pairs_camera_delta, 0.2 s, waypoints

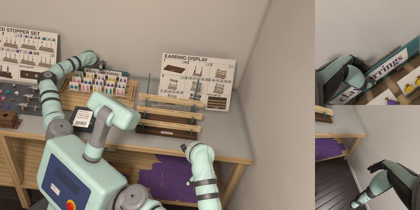R 153 289 1065, -36 76 54, 87 7 48, 81, tips 13 -10 103, 18 89 104, 3 90 105. L -334 -206 1763, 14 71 69, -5 70 -71, 17, tips 13 -25 105, 18 -54 105, 4 -54 106. Base. Camera 1089, 11 -75 -65

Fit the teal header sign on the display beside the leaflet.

R: position x=+0 y=+0 z=+0 | L: position x=-1 y=+6 z=+5 grip=+1 thumb thumb_x=+0 thumb_y=+0 thumb_z=+0 index index_x=+0 index_y=-1 index_z=+1 middle middle_x=+0 middle_y=+0 middle_z=+0 | base forward=+0 left=+0 turn_left=+0.0
